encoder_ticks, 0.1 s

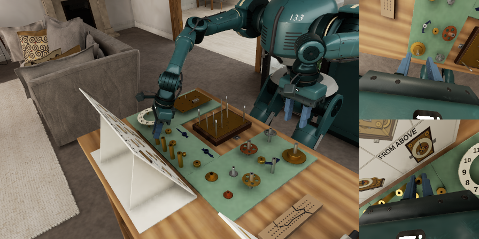R joints 94 1 -120 45 -85 63 -114, 667 -80 50, 34 -13 -93, -34 -94 0, 14. L joints 127 63 -121 117 -75 85 -132, 394 288 172, 0 0 -100, 0 -100 0, 38. Torso joints 348. Base. Camera 976 634 621, -42 -72 -56, -82 56 -10
3119,2062,677,2558,1082,2760,756,14,3491,2769,668,3375,1196,3015,549,38,348,0,0,2048

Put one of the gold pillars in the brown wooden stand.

3134,2067,683,2568,1086,2772,755,0,3492,2770,668,3375,1195,3015,550,38,348,0,0,2048
